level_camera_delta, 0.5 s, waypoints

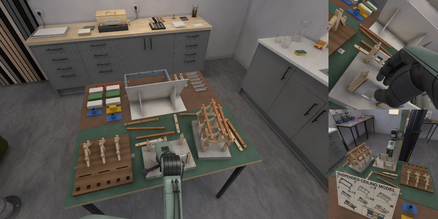R -16 760 391, -1 100 8, -16 -8 98, 19, tips 19 37 149, 30 75 150, 9 75 150, -13 48 80. Base. Head 44 45. Camera 863, 0 71 70, 100 0 0

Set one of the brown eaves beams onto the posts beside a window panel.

R433445525499498500509t500495500i500505500m500504500r500500500 B500500500
